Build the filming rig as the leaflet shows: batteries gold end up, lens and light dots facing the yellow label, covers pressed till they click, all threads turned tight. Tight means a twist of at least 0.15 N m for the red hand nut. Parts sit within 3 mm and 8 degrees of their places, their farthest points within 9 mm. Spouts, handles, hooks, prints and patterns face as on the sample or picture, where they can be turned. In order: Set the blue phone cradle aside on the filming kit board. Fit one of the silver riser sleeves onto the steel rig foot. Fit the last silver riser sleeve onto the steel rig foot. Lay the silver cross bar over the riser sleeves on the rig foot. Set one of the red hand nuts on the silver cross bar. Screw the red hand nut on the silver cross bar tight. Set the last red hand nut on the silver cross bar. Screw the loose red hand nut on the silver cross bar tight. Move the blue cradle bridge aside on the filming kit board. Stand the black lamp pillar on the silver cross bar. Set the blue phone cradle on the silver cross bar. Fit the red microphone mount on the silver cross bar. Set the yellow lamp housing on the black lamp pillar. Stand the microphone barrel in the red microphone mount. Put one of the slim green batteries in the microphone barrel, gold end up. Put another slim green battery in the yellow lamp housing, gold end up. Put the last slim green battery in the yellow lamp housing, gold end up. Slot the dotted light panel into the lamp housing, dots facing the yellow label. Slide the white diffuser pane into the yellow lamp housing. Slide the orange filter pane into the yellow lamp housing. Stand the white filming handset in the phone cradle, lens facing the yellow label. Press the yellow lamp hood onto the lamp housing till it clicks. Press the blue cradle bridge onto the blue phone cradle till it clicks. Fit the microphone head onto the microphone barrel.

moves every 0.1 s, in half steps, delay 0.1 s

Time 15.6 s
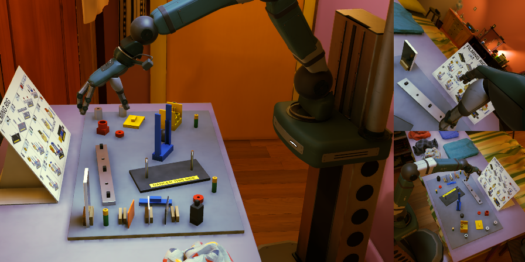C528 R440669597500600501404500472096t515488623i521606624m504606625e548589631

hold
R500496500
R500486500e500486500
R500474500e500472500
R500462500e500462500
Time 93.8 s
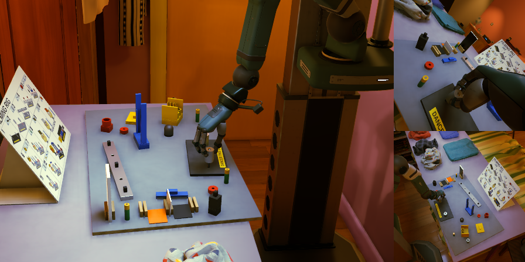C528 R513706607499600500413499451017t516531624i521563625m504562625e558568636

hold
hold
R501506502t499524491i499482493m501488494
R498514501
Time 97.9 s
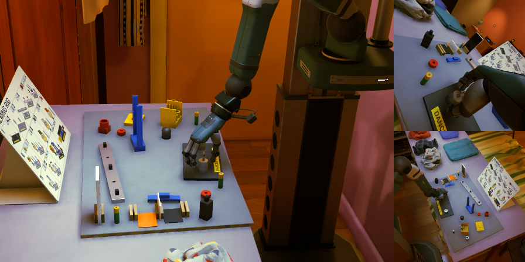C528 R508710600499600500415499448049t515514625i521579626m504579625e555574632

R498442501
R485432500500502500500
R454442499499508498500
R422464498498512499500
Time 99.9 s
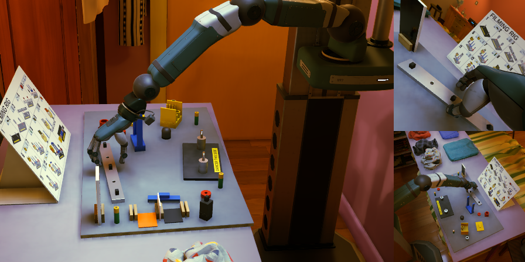C528 R442712598502600494404501474049t515514625i521579626m504579625e535608638

R500500500
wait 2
R500514500
R500528500
R500530500
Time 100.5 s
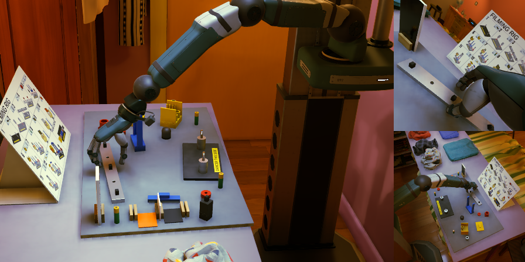C528 R442713598502600494404500474049t515514625i521579626m504579625e535610638

R500524500498502501500
R502514501
R501504502500500500500
hold
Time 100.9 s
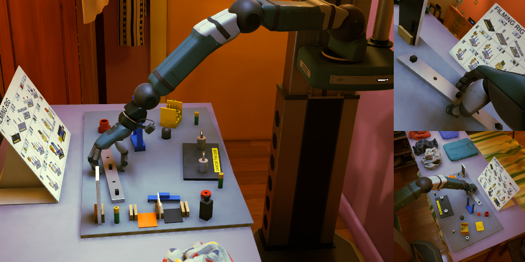C528 R442718598502600493403500475049t515514625i521579626m504579625e535614638

hold
Rt500505500i500494500m500495500
hold
Rt500505500i500494500m500495500
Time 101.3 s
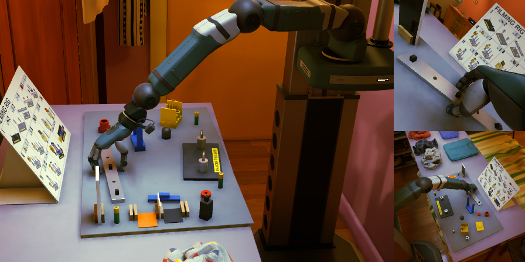C528 R442718598502600493403500474045t515516625i521576626m504577625e535614638

Rt500505500i500494500m500495500
Rt500504500i500494500m500495500
Rt500504500i500494500m500495500
Rt500505500i500499500m500495500
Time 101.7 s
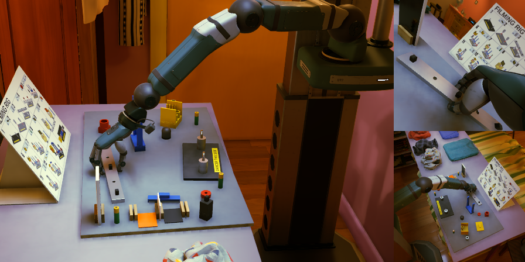C528 R442718598502600493403500474033t515522625i521569626m504570625e535614638

R502500499t500501500m500495500
Rt500506498i500494498m500498499
Rt501515496i500487497m500496498
Rt502524493i499482495m500493497
Rt502525493
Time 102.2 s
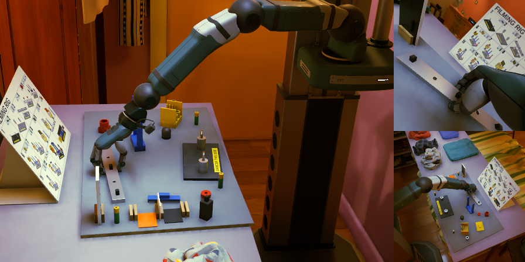C528 R442718598502600493403500474029t515523624i521567625m504568625e535614638

Rt502525493i499483495m500492498
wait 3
R500484500
R500464500
R498440501
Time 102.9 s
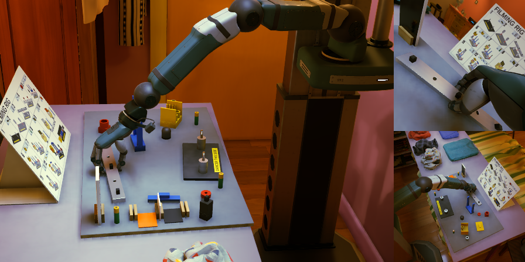C528 R442716598502600493403500474029t515523624i521567626m504567625e535613638

R500422500
R500408500
R500402500
R500410500
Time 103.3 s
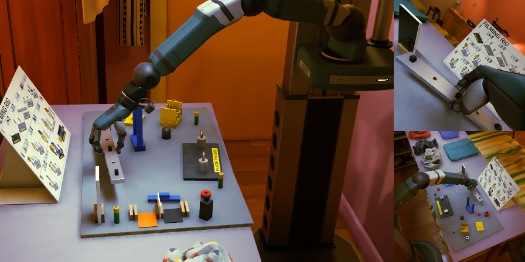C528 R442700598502600493403500474029t515524624i521567626m504568626e537602638

R502420499
R502434499
R501446502
R501460502
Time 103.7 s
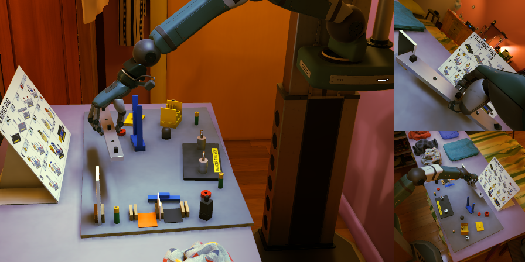C528 R442685598502600493403500474029t515524624i521567626m504568626e541591640

R500470500
R500482500
hold
hold
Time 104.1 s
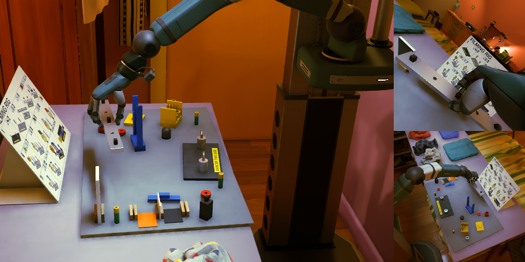C528 R442680598502600493403500474029t515524624i521567626m504568626e542588640

hold
hold
B504500500
B516500500
B532500500
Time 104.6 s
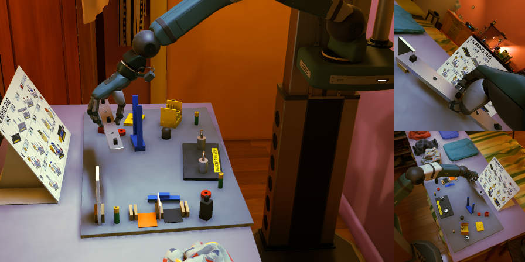C528 R442680598502600493403500474029t515524624i521567626m504568626e542588640

R502498493 B545500500
B553500500
B554500499
B549500499
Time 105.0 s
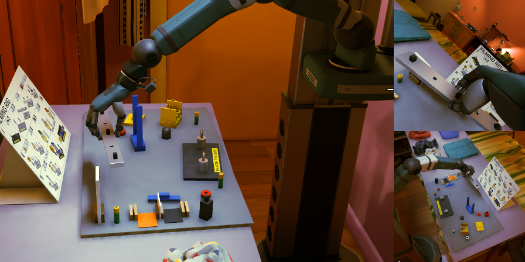C528 R444680577502600493403500474029t515524624i521567626m504568626e544588623

B537500500
B522500500
hold
hold
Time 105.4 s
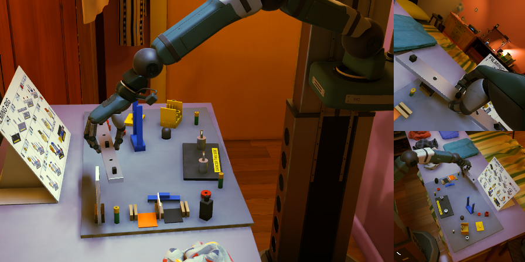C528 R445680564502600494403500474029t515524624i521567626m504568626e545588606

hold
hold
hold
hold
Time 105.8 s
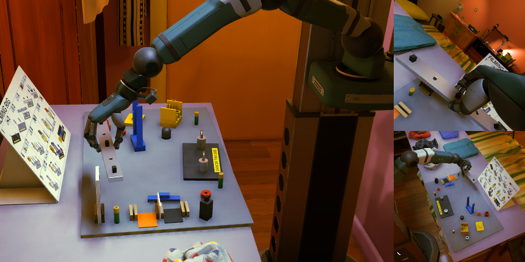C528 R445680564502600493403500474029t515524624i521567626m504568626e545588606

hold
R506478505t503525492m501492496
R514464511
R536464529500502500500
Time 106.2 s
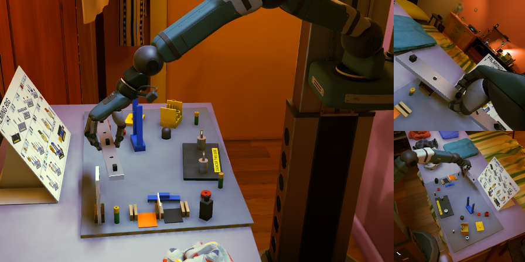C528 R446678565502600493403500474028t515524624i521567626m504568625e546587607

R558476550500504500500
R575484563500506500500
R584488571502506499500
R587490575502506499500
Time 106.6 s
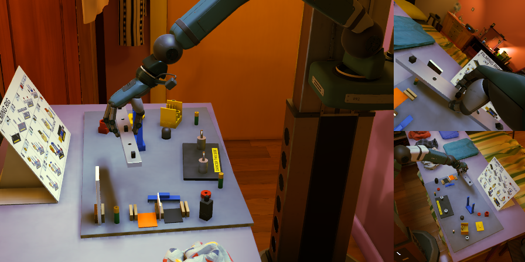C528 R459674576501600493403499478028t515524624i521567626m505568625e553574611

R587490575502506499500
R587492575501508498500
R587492575501508498500
R585492575501508498500
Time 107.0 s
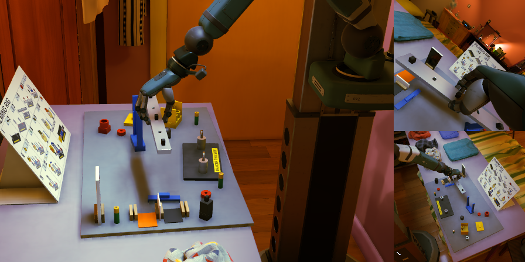C528 R477672591501600494401500483028t515524624i521567626m505568625e565560619

R587492575502510499500
R587496577502510499500
R585504575501512498500
R574528568501512498500
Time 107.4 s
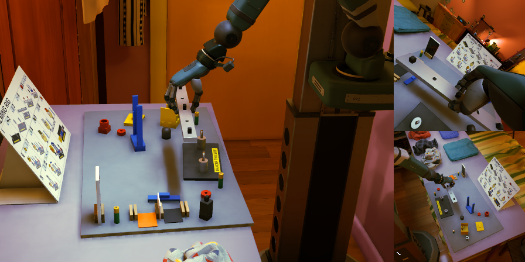C528 R496672607500600494401499490028t515524624i521567626m505568625e577551625

R563554557501510498500
R540572538501506498500
R519578522
R507572510
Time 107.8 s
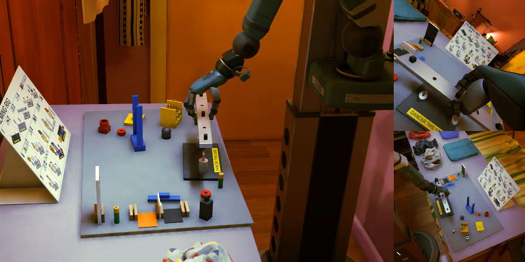C528 R507684617500600495400500496028t515524624i521567626m505568625e576551628

R501558504500500500500
R501542502
R501528502
R500512500
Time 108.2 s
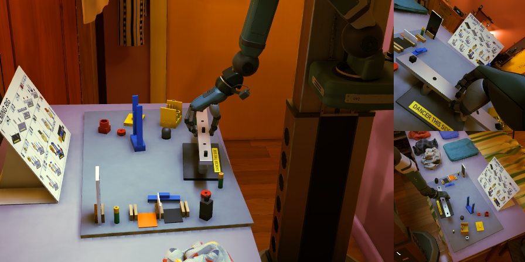C528 R508696617501600495400500497028t515524624i521567626m505568625e564559627

hold
hold
hold
hold
B497500500
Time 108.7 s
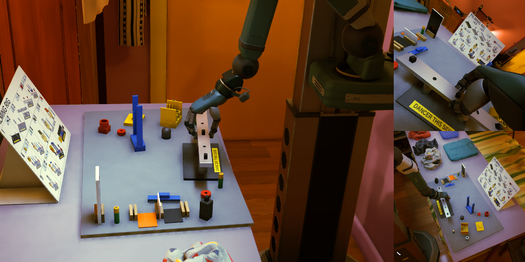C528 R508697617500600495400500497028t515524624i521567626m505568625e562561627

B488500500
B482500500
B485500500
hold
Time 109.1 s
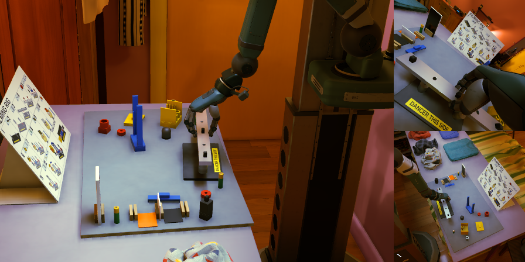C528 R507697621501600495400500497028t515524624i521567626m505568625e562561631

hold
hold
R501496504
hold
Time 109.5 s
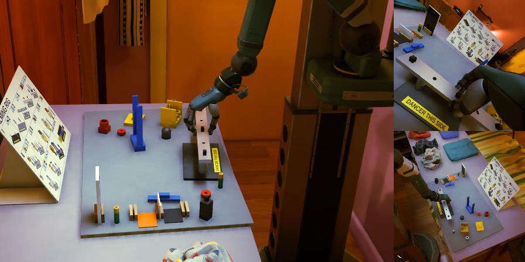C528 R507697623501600495400500497028t515524624i521567626m505568625e562561633

hold
hold
hold
R500494487498500501500
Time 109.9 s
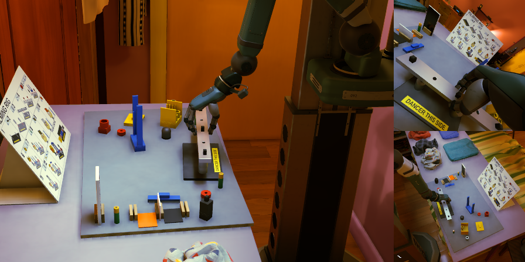C528 R507697623501600495400500497028t515524624i521567626m505568625e562561633

R503494474496500501500
R503496474494500500500
R503500480
R501498489
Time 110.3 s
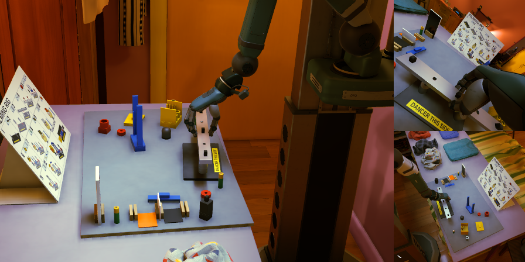C528 R508697619500600493400500497028t515524624i521567626m505568625e562561631

R501498496498500501500
hold
hold
R500496500
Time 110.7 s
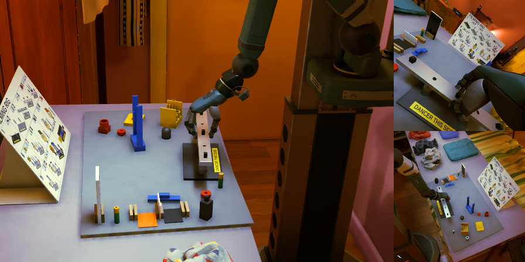C528 R508697618500600491400500497028t515524624i521567626m505568625e562561630

hold
hold
hold
R500502500
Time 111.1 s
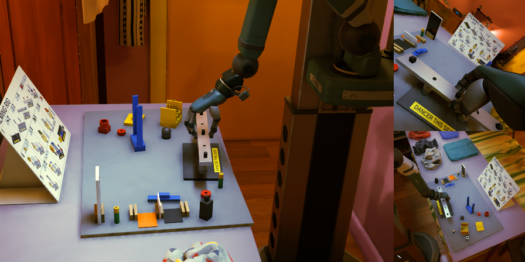C528 R508697617500600491400500497028t515524624i521567626m505568625e562561630

R502506499
R502508499
R500506500
R500506500
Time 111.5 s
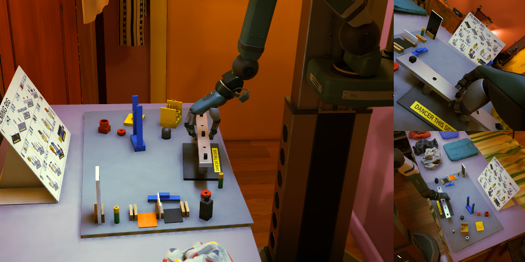C528 R508699617500600491400500497028t515524624i521567626m505568625e560562630

R500506500
R501508502
R501508502
R500506500
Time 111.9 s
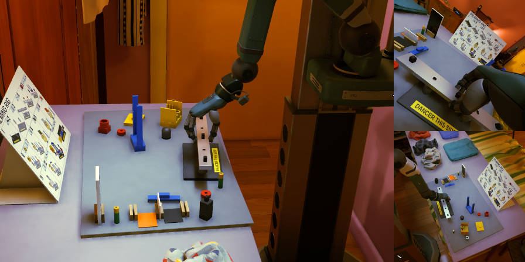C528 R508701617500600491400500497028t515524624i521567626m505568625e559564630

R500506500
R502506501
R502506501
R500506500
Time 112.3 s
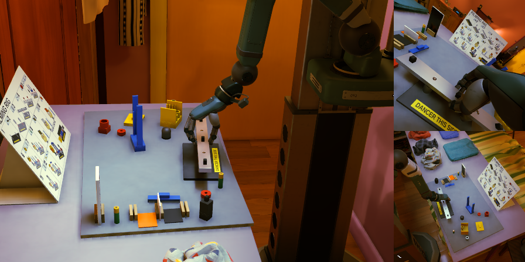C528 R508703617500600491400500497028t515524624i521567626m505568625e557565630

R500508500
R500508500
R500506500
hold
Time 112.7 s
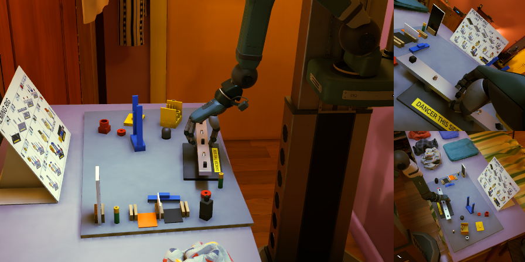C528 R508705617500600491400500497028t515524624i521567626m505568625e555567629

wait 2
R501500502t503519495i500486496m499494498
Rt501506499i500495499m500498499
Rt500499500i500501500m500501500
Rt500497500i499503500m501503500
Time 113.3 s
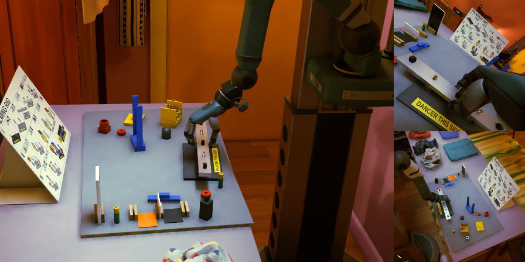C528 R508706617500600491400500497029t515523624i521567626m504568625e555568629

Rt500496500i500505500m500505500
Rt500490500i500513499m500511500
Rt500493500i500510499m500508500
Rt500496500i500506500m500505500
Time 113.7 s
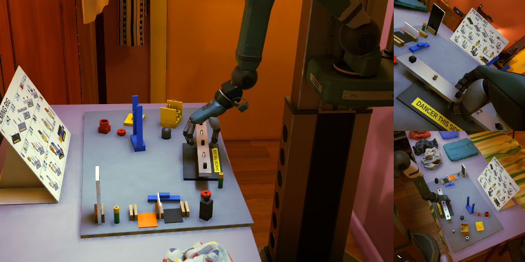C528 R508706617500600491400500497040t515518624i521573626m505574625e555568629

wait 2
Ri500499500
R500498500
R500494500
R500482500
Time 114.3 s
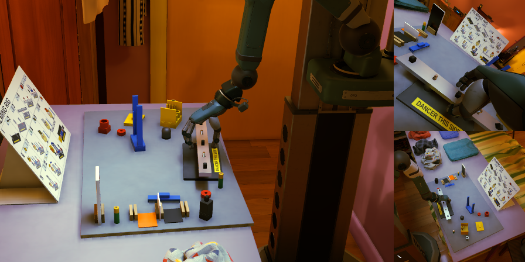C528 R508706617500600491400500497050t515514624i521579626m505579625e555568629

R502468499
R502458499
R502458499
R500472500
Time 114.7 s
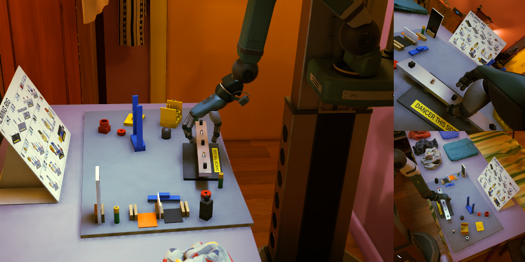C528 R508700617500600491400500497049t515514624i521579626m505579625e560563630

hold
hold
hold
Ri500501500
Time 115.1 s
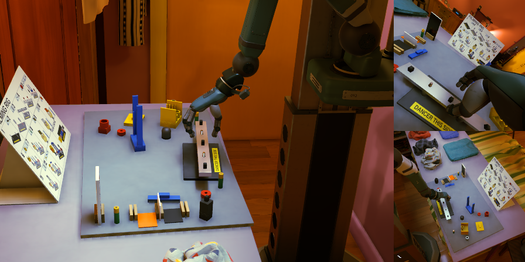C528 R508696617500600491400500497049t515514624i521579626m505579625e563560630

Rt500494501i499508501m500491497
Rt500485501i497518501m500474481
Rt500477499i495520499m501467462
Rt500479498i495518497m502476457
Ri497510497m501490472
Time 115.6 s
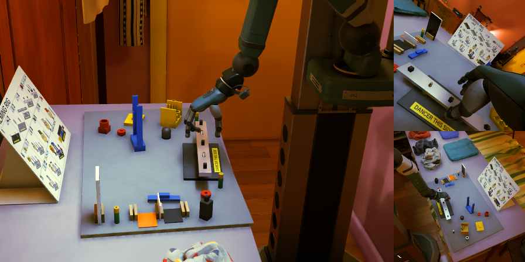C528 R508696617500600491400500497059t515501625i518595627m505554607e562560630

Rm501497488
Rm500499494
hold
hold
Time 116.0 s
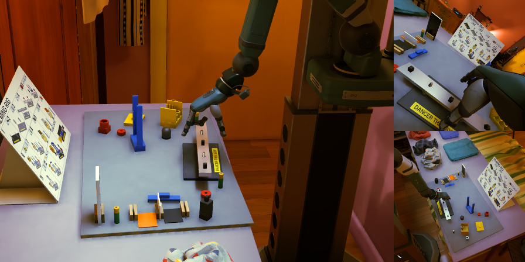C528 R508696617500600491400500497070t515488623i515603625m506543578e562560630

R500498485500494500500t500513502i500491501
R501494466502490501500t500517502i500487501
R503494447502482501500t500515501
R504494430504478501500t500510500
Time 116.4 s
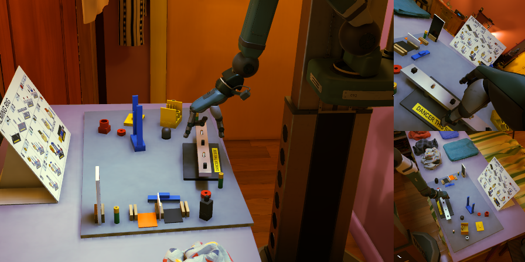C528 R508696614500600492400500493056t515498625i515594627m506543575e563560629

R504494413504472501500t500510500i500495499
R504494401504470501500t500512500i500491500
R507494396504468501500t500511500i500490500
R509498395504470501500i500490500
